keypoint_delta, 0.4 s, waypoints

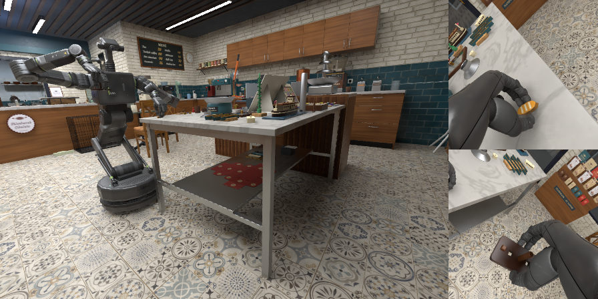R -723 -78 1189, 0 100 0, 93 0 -36, 45, tips 15 15 124, 24 75 126, 6 76 125, -10 42 56, -22 42 51. L -471 119 1407, 0 100 0, -72 0 69, 22, tips 15 -26 124, 24 -62 125, 6 -62 125, -10 -40 66, -21 -39 59. Base. Camera 934, -1 27 96, 100 4 0

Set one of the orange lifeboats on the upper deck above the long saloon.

R500500500514500495487500505t501513498i500495499m499494498r500499500l500500500 L500500500516500485484500515t500495500i500508500m500508500r500500500l500500499 B500500500
